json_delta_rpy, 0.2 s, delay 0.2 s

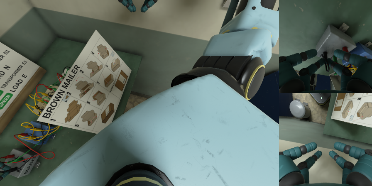R 457 -336 329, 1 0 -100, 68 74 0, 33, tips 19 -24 109, 19 24 109, -19 17 131, -19 -17 131. L 350 476 76, -15 -32 -94, 90 -44 0, 32, tips 18 24 109, 19 -24 109, -19 -8 128, -19 8 128. Base. Head -40 68. Camera 95 -38 596, 29 -24 -93, -64 -76 0

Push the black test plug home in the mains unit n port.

{"left": {"position": {"x": 1.7, "y": -2.0, "z": -1.0}}}
